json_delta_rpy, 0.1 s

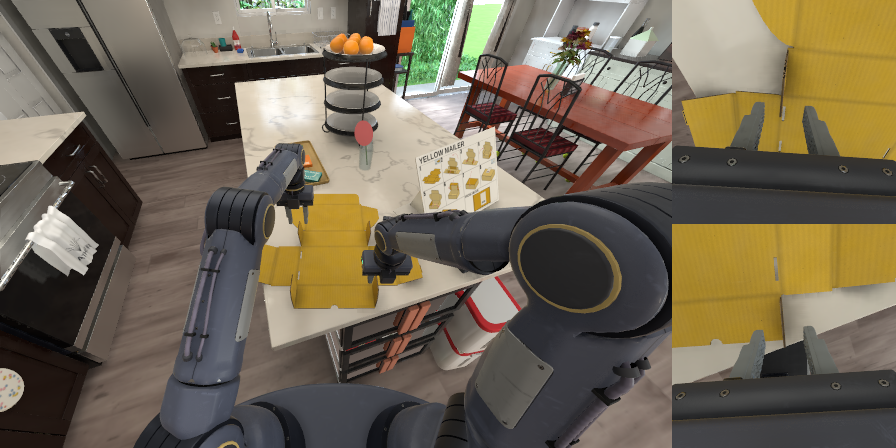R 409 -118 105, 17 1 -99, 1 -100 0, 40. L 631 124 108, -8 0 -100, 1 -100 0, 40. Base. Head 0 46. Camera 54 0 683, 70 0 -72, 0 -100 0

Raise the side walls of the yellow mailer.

{"right": {"position": {"x": -0.1, "y": 0.5, "z": -3.3}, "rotation": {"roll": 0.0, "pitch": -0.7, "yaw": 0.0}}, "left": {"position": {"x": 0.1, "y": 0.0, "z": -3.2}, "rotation": {"roll": 0.0, "pitch": 0.3, "yaw": 0.0}}}
